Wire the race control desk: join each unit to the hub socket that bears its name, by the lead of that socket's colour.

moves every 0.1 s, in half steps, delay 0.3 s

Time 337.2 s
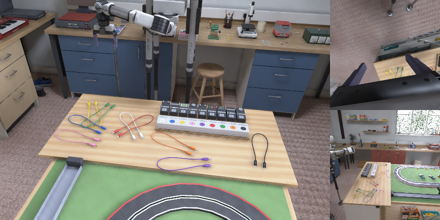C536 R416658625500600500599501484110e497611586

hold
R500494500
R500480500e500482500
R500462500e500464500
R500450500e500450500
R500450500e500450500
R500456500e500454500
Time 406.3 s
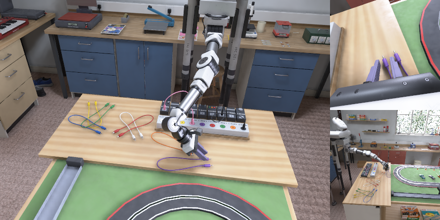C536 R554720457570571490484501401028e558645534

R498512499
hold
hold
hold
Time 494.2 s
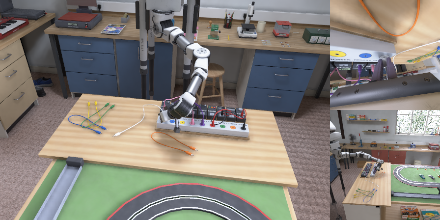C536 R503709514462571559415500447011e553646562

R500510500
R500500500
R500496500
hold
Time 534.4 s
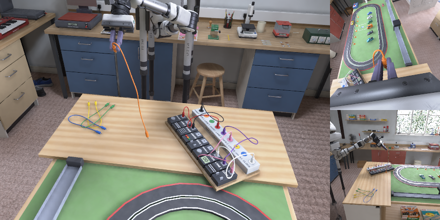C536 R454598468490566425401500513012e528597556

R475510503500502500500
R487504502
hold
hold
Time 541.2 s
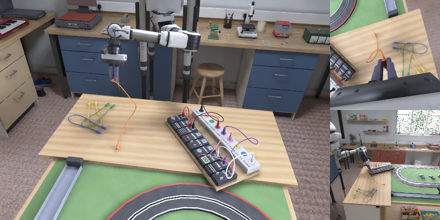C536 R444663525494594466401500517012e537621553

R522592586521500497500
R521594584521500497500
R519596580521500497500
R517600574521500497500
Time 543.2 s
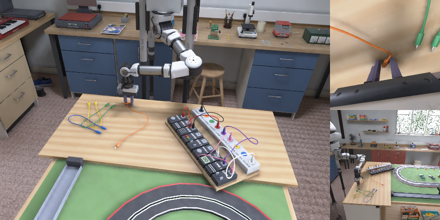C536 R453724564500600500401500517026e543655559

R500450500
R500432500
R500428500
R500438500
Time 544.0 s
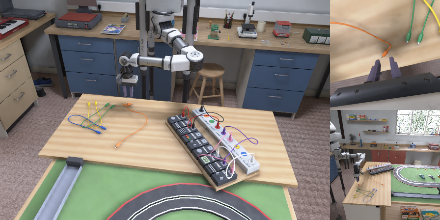C536 R453706564500600500401500517026e544647557

hold
R515498483503508499474
R533496462506518499500
R556494433511532497500
R573494416515544495500e547480527
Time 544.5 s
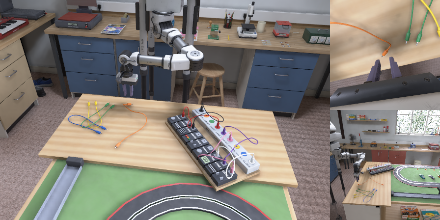C536 R453706564500600500402500517026e545646557

R582492405516550493500e544480525
R586492403514550492500
R586492403512550491500
R586494403514552490500
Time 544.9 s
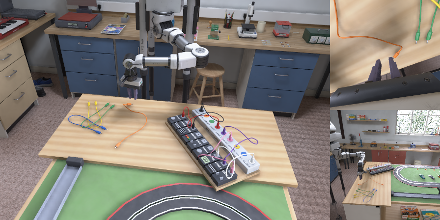C536 R465705551503600508409500540008e553642562

R588498404513552487500
R590502405511552486500
R594514410511550486500
R592530423508546486500
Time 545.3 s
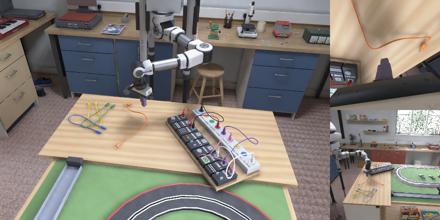C536 R482704531513598515428499569000e555637563

R579556457505532489500
R557574491503516492500e509530508
R539566513501504494500e515538514
R528544512e517524515
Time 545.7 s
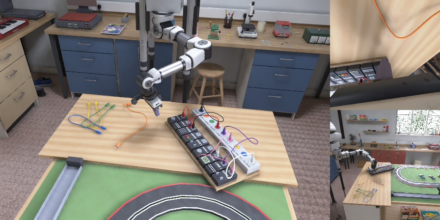C536 R501707514527595515454499589000e554635562

R525520513
R527508514
R533500518500504500500
R545500523501508498500
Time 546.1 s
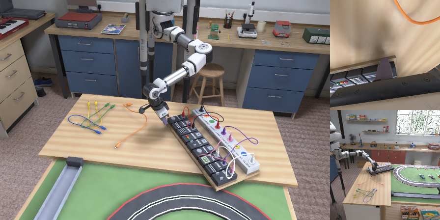C536 R509719515531594515457500590000e557640564

R557500526502510497500
R560500528502510497500
R560502528503510495500
R558502524503510495500
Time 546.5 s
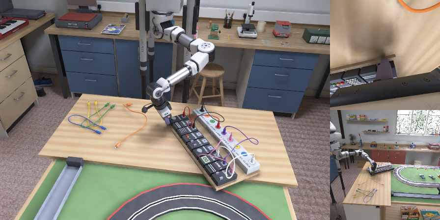C536 R512719518529595512461500592000e562638569

R561502524503510492500
R561502524503510492500
R561502524503510492500
R562500522503510495500
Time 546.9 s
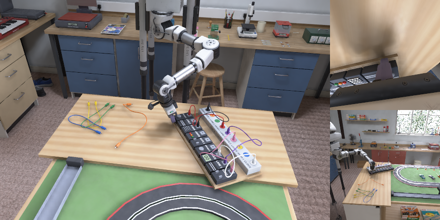C536 R520719522529595510468500595000e568636575

R563500520501510494500
R562502517501508494500
R562502517503508492500
R563500516501510494500
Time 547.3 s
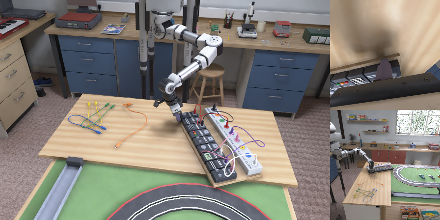C536 R527719525530595507476500597000e573634581

R565500517501510494500e524492534
R566500515501510494500
R566502515503508492500
R567502513503510492500
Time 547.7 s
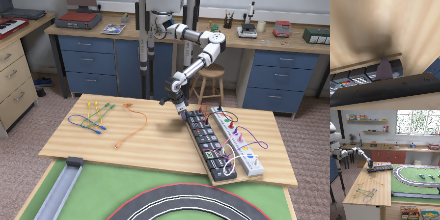C536 R535719527531595504484501599000e578632587

R566502511503510492500
R566500511501510491500
R567500509501508491500
R568500507501508491500
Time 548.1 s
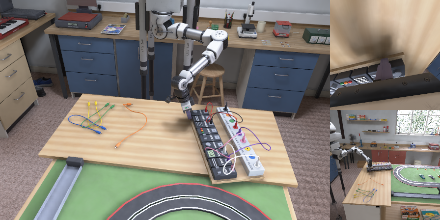C536 R543719529530595502492500600000e581631593

R571500504501508491500
R567498502500508493500
R556498497498506492500
hold
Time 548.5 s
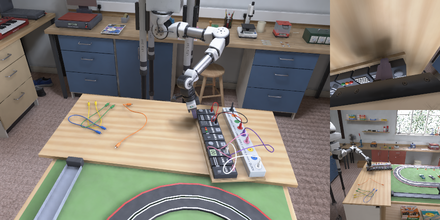C536 R550719531531595501499499600000e584628598

hold
R525498494498498492500
hold
hold
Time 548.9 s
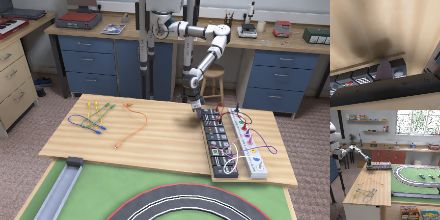C536 R556719532531595500503499600000e585627601

R516500493
hold
R524500496498502496500
R539500498498506496500
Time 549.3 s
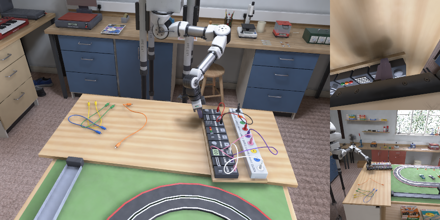C536 R557719532532595500503499600000e585627601

R553498502499508494500
R563498504500508493500
R566498503497508493500e510494530
R569498503497508493500e510496532
R569500503497508493500
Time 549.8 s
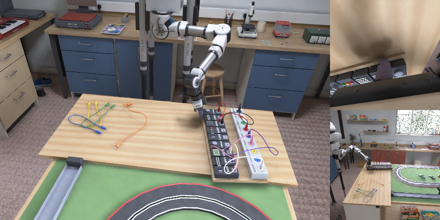C536 R559719533531595498508499600000e586626604

R571500504500508493500
R572498502500508493500
R573498500498508492500
R569498498497510489500
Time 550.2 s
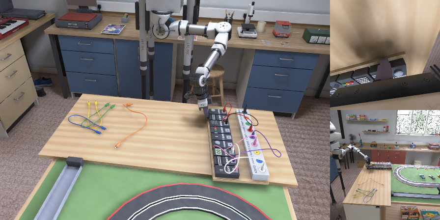C536 R567720534530595495515500599000e588625610

R571498499497510489500
R569498496498508492500
R569498496498508492500
R560496495498506492500
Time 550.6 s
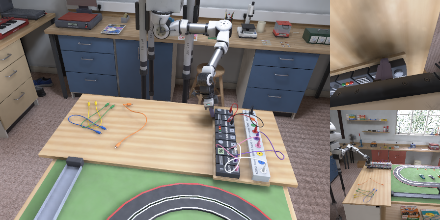C536 R576719535530595493523500597000e589624615

R546496494
R526496495
R504492500
R488472504
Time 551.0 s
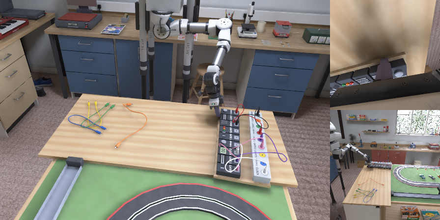C536 R583719535529595491528500596000e590623618

R475442506e498468511
R472410506
R483390504
R493378500
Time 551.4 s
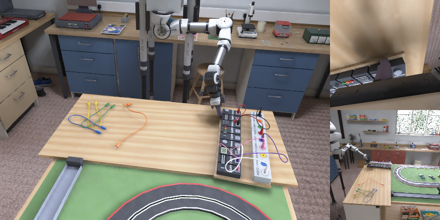C536 R583716536532594491528500596000e590619619

R498368499e486434529
R498366499e493462534
R500372500e500488531
R501392498e503502521
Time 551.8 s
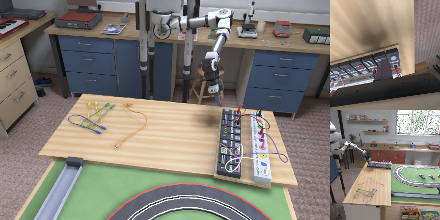C536 R579694536533594490528500596000e587606623

R503420499e500496512
R500454500
R500480500
hold
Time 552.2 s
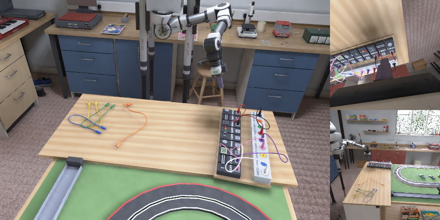C536 R579669536533594490528500596000e587604628

hold
hold
hold
B500501500
B500504500
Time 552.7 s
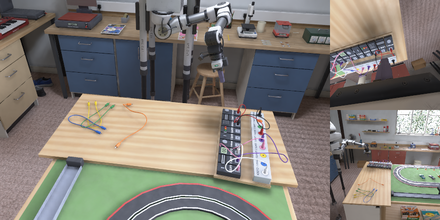C536 R579665536533594491528500596000e587603628

B501508500
R503500499 B502513500
B502517500
B502522500
B503525500
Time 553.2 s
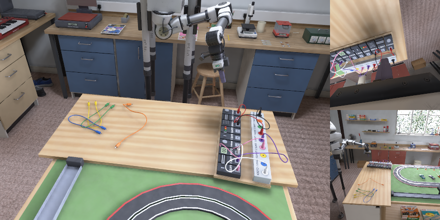C536 R582665536533594491528500596000e589603627

B504529500
B504533500
B504536501
B504539501
